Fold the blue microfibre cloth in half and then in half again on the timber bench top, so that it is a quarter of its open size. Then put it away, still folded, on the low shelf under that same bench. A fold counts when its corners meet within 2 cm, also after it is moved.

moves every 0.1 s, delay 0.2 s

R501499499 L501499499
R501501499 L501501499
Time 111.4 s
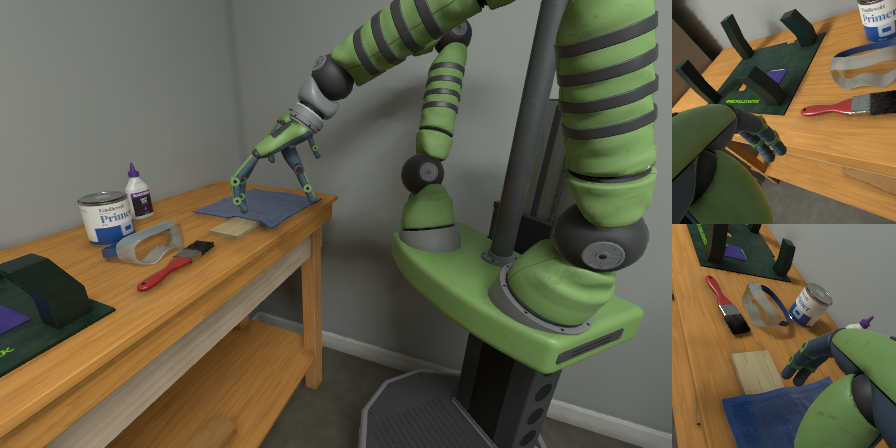C522 R472542489500600500407500463118t515472641i523610644m506610644e585460513 L474549404500600500593500538118t515527641i523390644m506390644e575459364

R501507499e500508500 L501507500e500508500
R502516500e500517500 L501516500e500517500
R502526500e500525500 L502526500e500525500
R501532500e499528500 L502532500e499528501
R501533499e498528500 L502533499e499529501
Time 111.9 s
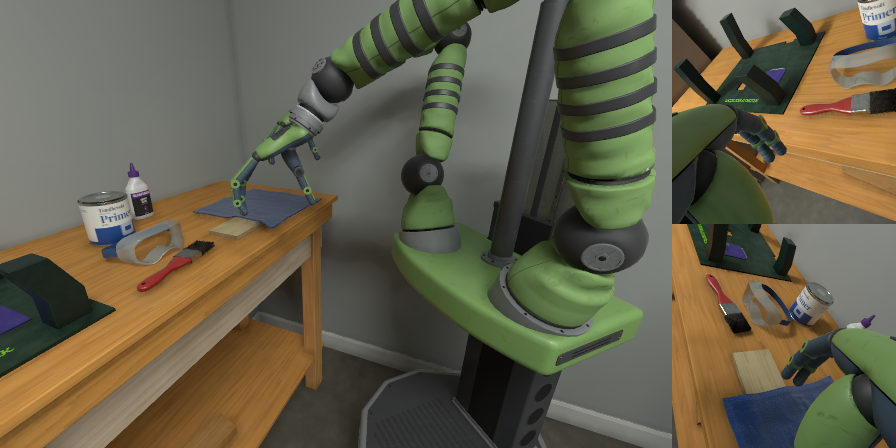C522 R472544489500600500407500463118t515472641i523610644m506610644e585462513 L474551404500600500593500537118t515527641i523390644m506390644e574461364

R501530499e499528500 L501530499e499529501
R501528499e500529500 L501528499e500528500
R502526499e501529500 L501527500e500529500
R501527499e501529500 L501528500e500529500
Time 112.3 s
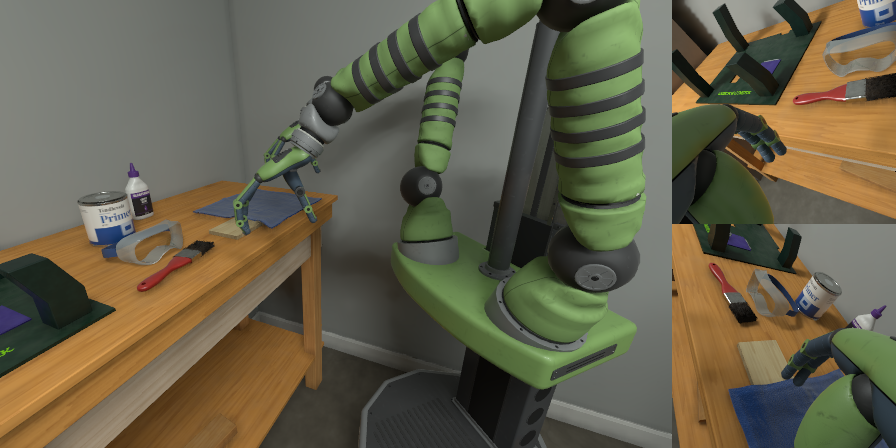C522 R472554489500600500407500463118t515472641i523610644m506610644e585471513 L474561404500600500593500537118t515527641i523390644m506390644e574470365

R501526500e501529500 L501527500e500529500
R501522500e502529500 L501522499e502528499
R501514500e502522500 L501514499e502521498
hold
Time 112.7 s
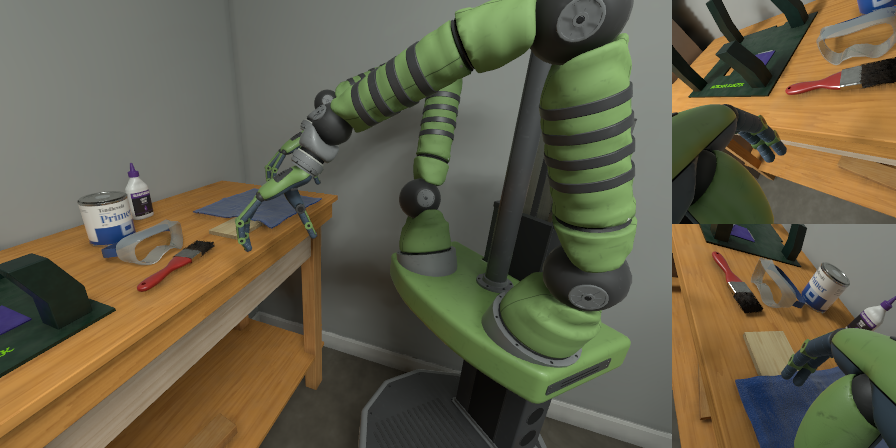C522 R472562489500600500407500463118t515472641i523610644m506610644e585480513 L474569404500600500593500537118t515527641i523390644m506390644e574479365

hold
hold
hold
R503500504500503500500t500504502i500496500m500496500 L500499508500503500500t500496501i500504500m500504500
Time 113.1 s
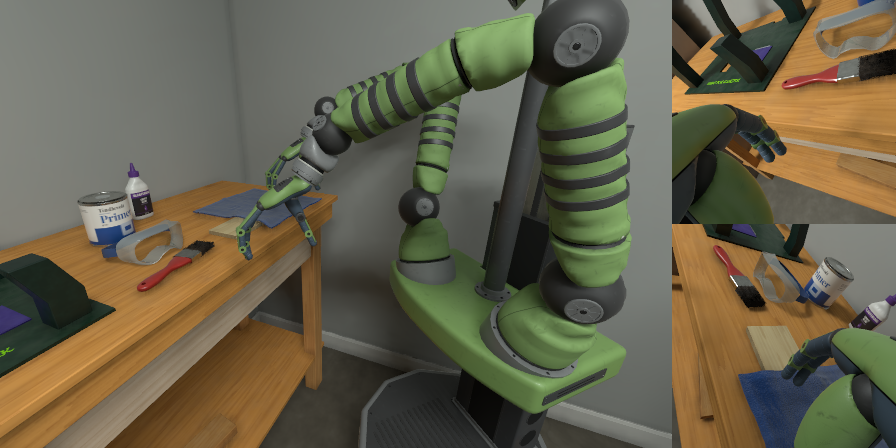C522 R472566489500600500407500463118t515472641i523610644m506610644e585485513 L474574404500600500593500537118t515527641i523390644m506390644e575484364

R504500510500506501500t500509502i500490500m500490500 L498498518500506501500t500491502i500510500m500510500
R506500518500510501500t500510502i500488500m500488500 L495496534500510501500t500488501i500512500m500512500
R507499525500514501500t500508503i500488500m500488500 L492495546500514501500t500491503i500512500m500512500
R508499531500518501500t500509501i500488500m500488500 L490494557500518501500t500488501i500512500m500512500
R509499536500520501500t500509499i500488500m500488500 L489494564500520501500t500487501i500512500m500512500
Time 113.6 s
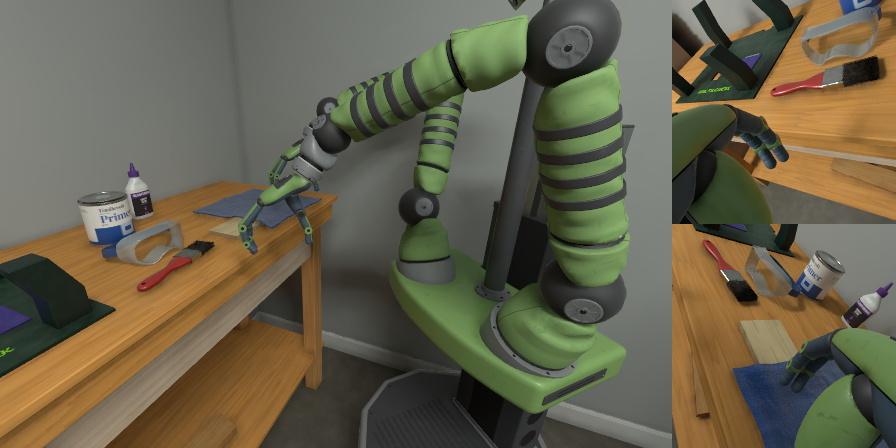C522 R473567492500600500405500469102t515482643i523599644m506599644e587485512 L473573410500600500595500531100t515516643i523401644m506401644e573484365

R510500538501521501500t500505498i500488500m500488500 L488494567500521502500i500512500m500512500
R510500538501521502500t500504499i500488500m500488500 L488493569501521502500t500497500i500512500m500512500
R510500538501521502500t500508499i500488500m500488500 L487493569501522502500t500499497i500512500m500512500
R510499538500522502500t500510500i500488500m500488500 L487493569501522502500t500495499i500512500m500512500
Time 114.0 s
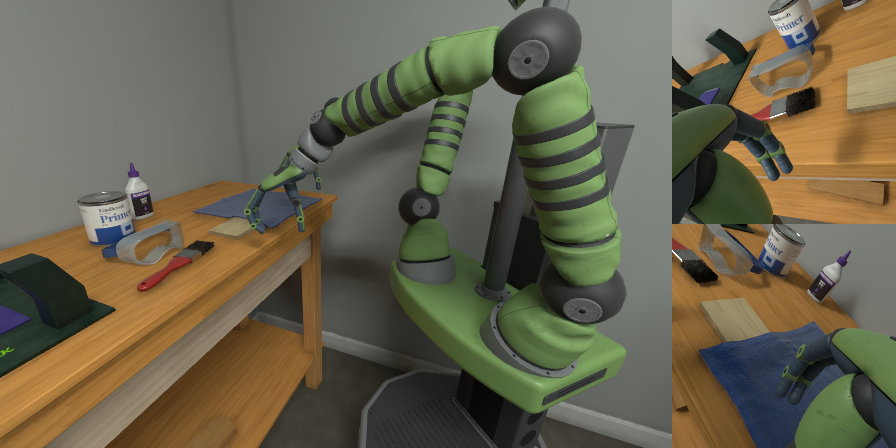C522 R476567504499600500401499490081t515487646i523583644m506583644e592485507 L469572430499600500599501510074t515507647i523417644m506417644e567487372

R510499538500522501500t500508501i500495500m500490500 L488493569501522502500t500494501i500505500m500510500
R510499537500522501500t500510501i500495500m500495500 L488493569501521502500t500489501i500505500m500505500
R510500537501521501500t500511501i500496500m500497500 L488493568501521502500t500489501i500504500m500503500
R510500536501520501500t500512501 L488494565500521501500t500489501
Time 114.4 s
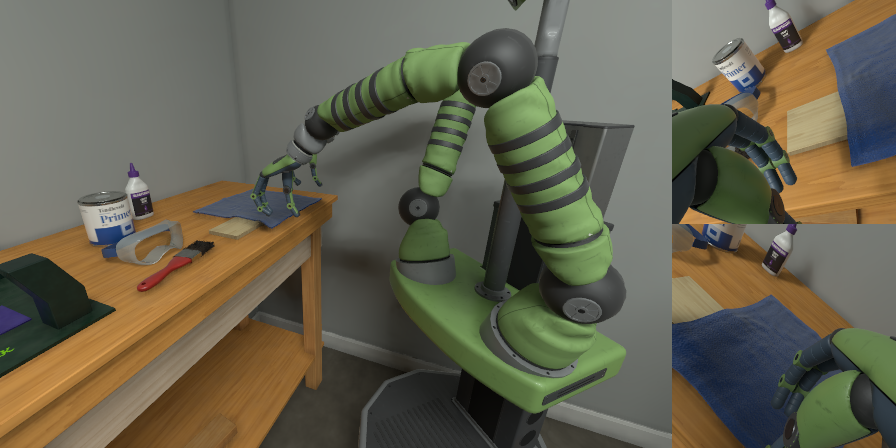C522 R479567516497600500401497514056t515499645i523571644m506569644e595484498 L466570452497600501599503486055t515501645i523429644m506431644e559491379

R509501531501519501500t500503501i500497500m500498500 L490495557500520502500t500497501i500503500m500502500
R508503525501517501500t500513501i499491497m500495498 L492499546501517501500t500487502i499509498m500505499
R506512518501512501500t500501500i500500499m500500499 L494509534501512501500t500496500i500499500m500499500
R505522513t500510501i500497499m500498499 L496519524t500493500i500502499m500501499
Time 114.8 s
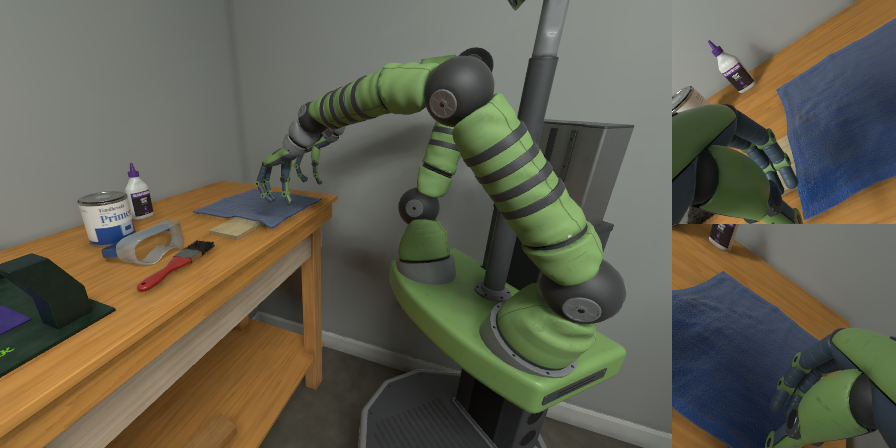C522 R482567527496600501406496535040t515511647i523566644m506566644e594482490 L462568473496600501593504464040t515489647i523434644m506434644e550499388

R503527508t500498499i501505501m500503501 L498525514t500502499i501495501m500497500
R502526504i500504501 L500524507
R502517501 L501517501
Ri500501501 Li500499500
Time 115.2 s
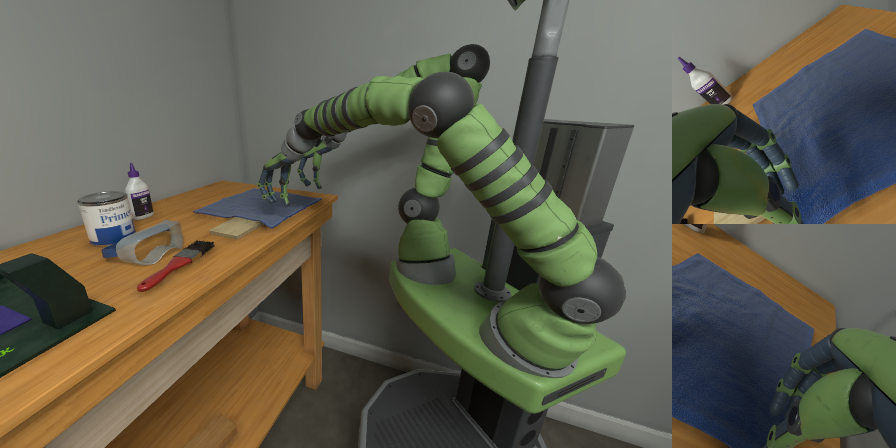C522 R483573531496600502410495543031t515518647i523563642m506565643e590481487 L461573480496600502590504457032t515483647i523436643m506434643e545504393

hold
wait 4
R502498499 L502498499
hold
hold
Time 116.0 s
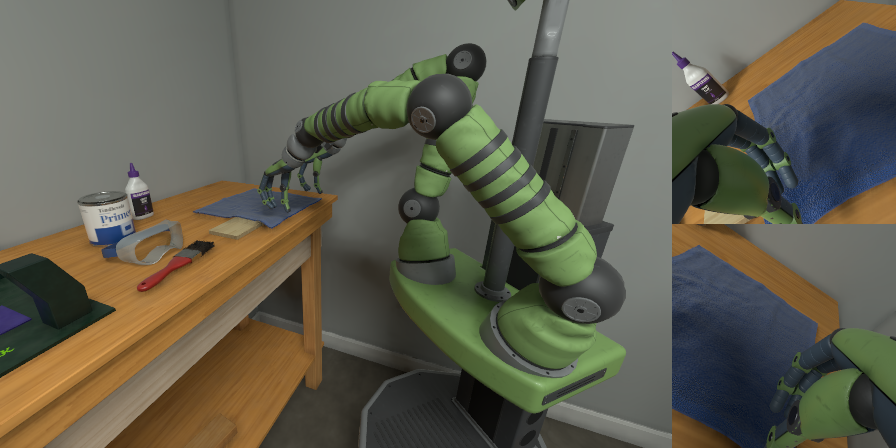C522 R483577532496600503410495542036t515516647i523567644m506567643e588480488 L461577481496600502590505457037t515485647i523433644m506433643e545504394

hold
R501498499
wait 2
R501507499499501499500 L500507501499500499500
R500516499498501497500 L499515504499501497500
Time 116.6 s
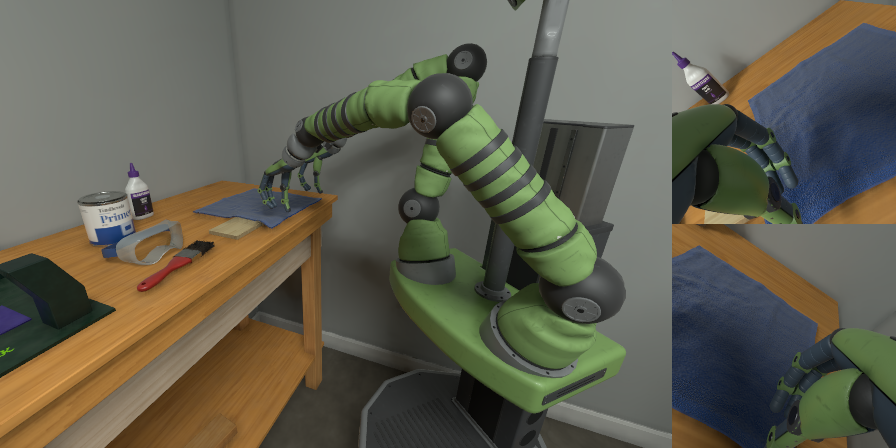C522 R483577531496600503410495542036t515516647i523567644m506567643e588481487 L461577481496600502590505457037t515485647i523433644m506433643e545504394

R500522499498501496500 L498522505498501496500
R500522499 L498522505
R501519499499500498500 L499519502499500498500e490511504
R502516499 L500516501
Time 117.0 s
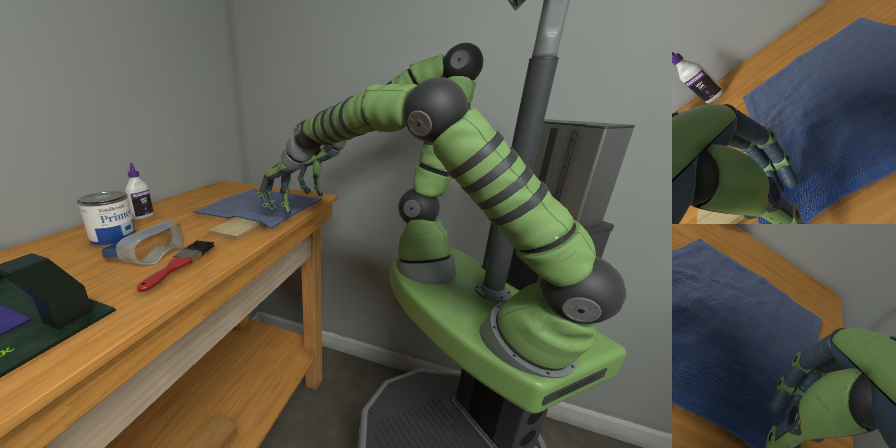C522 R483581531498600501410498543036t515516647i523567644m506567643e585480489 L460580482498600501590502457037t515485647i523433644m506433643e543507395

R502514500 L501514500
R501512500 L501512500
L502508500
R501504499
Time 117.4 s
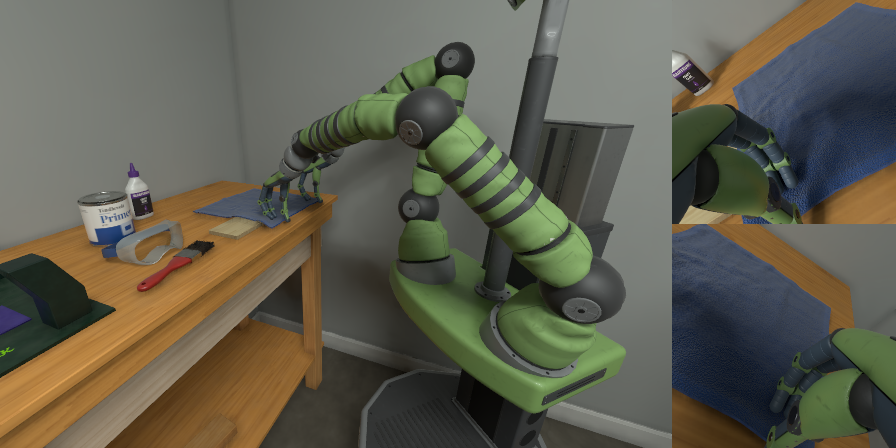C522 R483587531500600500410500543036t515516647i523567644m506567643e581479490 L460587482500600500590500457037t515485647i523433644m506433643e541509396

Rt499498500i500501500 Lm500500501
hold
Rm500501501 Lt500501500
hold
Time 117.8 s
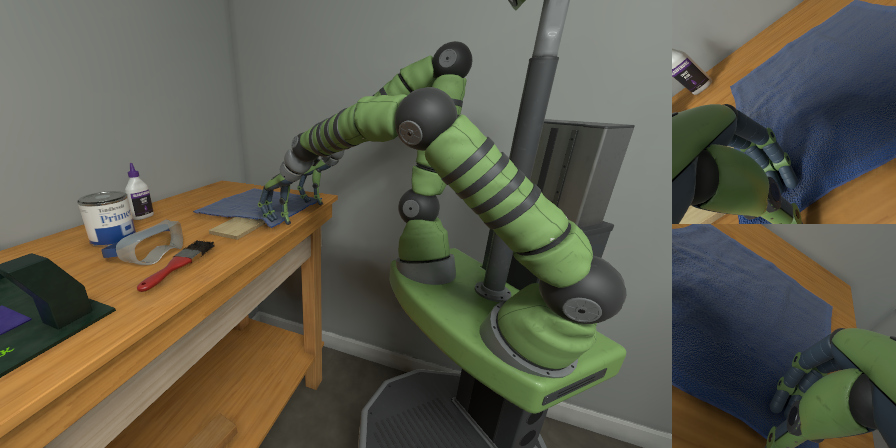C522 R483588531499600500410499543036t515516646i523566643m506567643e580479490 L460588483500600500590501457037t515485646i523433643m506433643e541510397

Rt500505500i500497501m500496501 Lt500495500i500504500m500505500
R502503499
Rt500505500i500496500m500495500 Lt500495500i500504500m500505500
Rt500505500i500495500m500495500 Lt500495500i500504500m500504500
Rt500505500i500495500m500495500 Lt500495500i500504500m500504500
Rt500505500i500496500m500496500 Lt500495500i500504501m500504501
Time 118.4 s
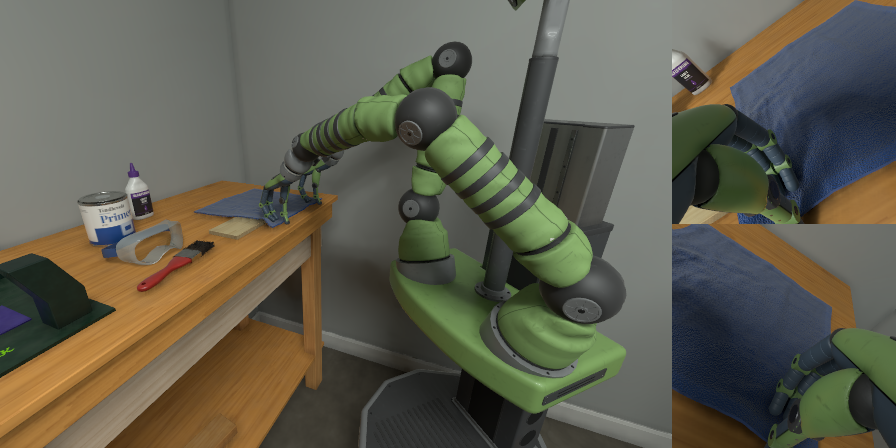C522 R482588531499600500410499543029t515519647i523563644m506562644e579479490 L460588483499600500590501457028t515481647i523437643m506438643e541510397

Rt500505500i500495500m500496500 Lt500495500i500504501m500504501
Rt500505500m500496501 Lt500495500i500504500m500505500
Rt500505500i500496501m500496501 Lt500495500i500506500m500505500
Rt500505500i500496501m500496501 Lt500495500i500505500m500505500
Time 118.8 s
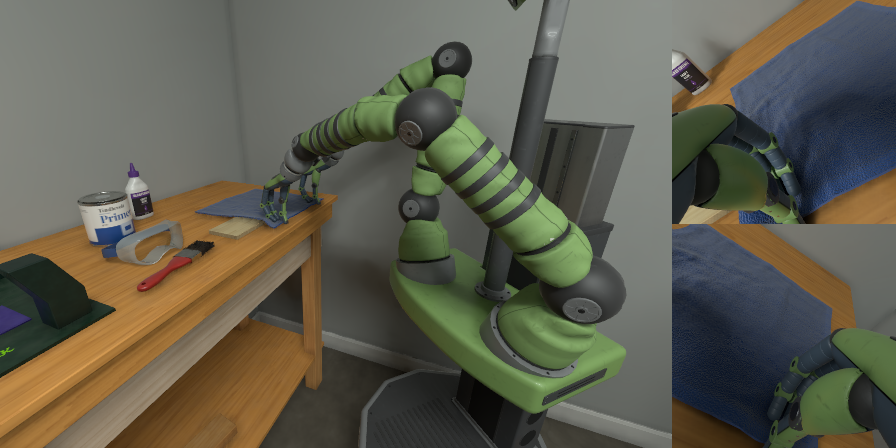C522 R483588531499600500410499543019t515523647i523557643m506557643e579479491 L460588483499600501590501457018t515476647i523442644m506443644e541510397

Rt500505500i500495500m500495500 Li500505500m500505500
Rt500505500i500495500m500495500 Lt500496499i500505500m500505500
Rt500505500i500495500m500495500 Lt500496499i500505500m500505500
Ri500496500m500496500 Lt500495499i500505500m500505500
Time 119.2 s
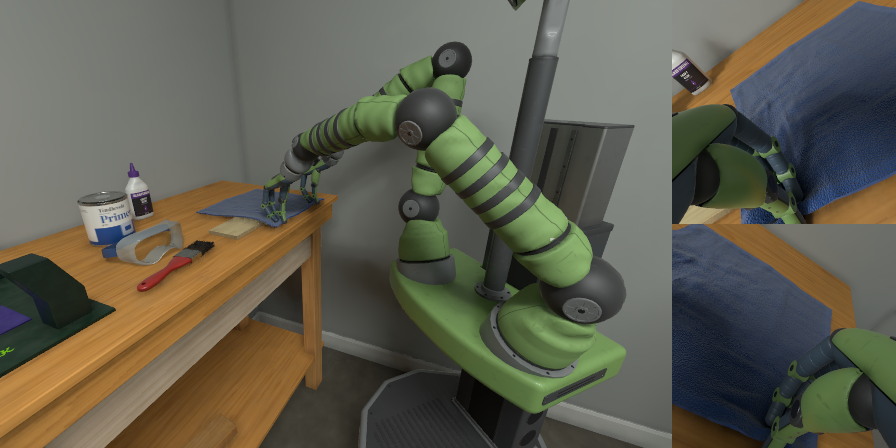C522 R482588531499600500410499543009t515527646i523552644m506551644e579479490 L460588483499600501590501457007t515471646i523449644m506449644e541510397

Ri500498500m500495500 Lt500499500i500501500m500505500
Rt501500500i500501500m500495500 Li499501500m500501500
Rt501502500i500499500m500500499 Lt500494500i499504499m500502499
Rt501508500i499496499m500499499 Lt501488499i498507497m500503498
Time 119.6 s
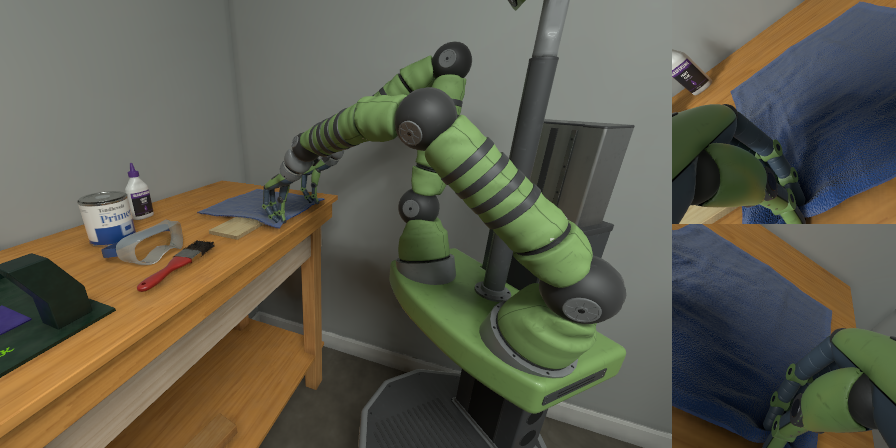C522 R482588531499600500410499543004t514528646i523547644m506547644e579479490 L460588483499600501590501457001t515469646i524452644m506453644e541510397

Rt501513499i498493497m500498498 Lt501485499i498508496m500504498
Rt501514500i498493497m500497499
hold
hold
Rt501513499
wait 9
R502501499 L501501499
R502495499e496491499 L501495499e499493500
R502486499e496482499 L501486499e499484500
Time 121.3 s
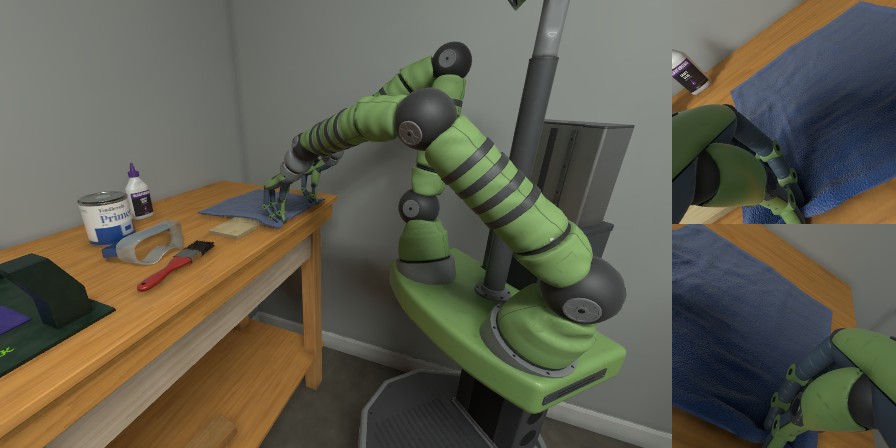C522 R483588531499600500410499543003t515529646i523547643m506546643e579479491 L460588483500600500590501457001t515469646i523453644m506453644e541510397

R502476499e498474499 L501475498e499475500
R502466499i499493497m500496498e503472499 L502466498e500471499
R502466499e503472500 L502466499e500471499
R502466500e502472500 L502467499e500471500
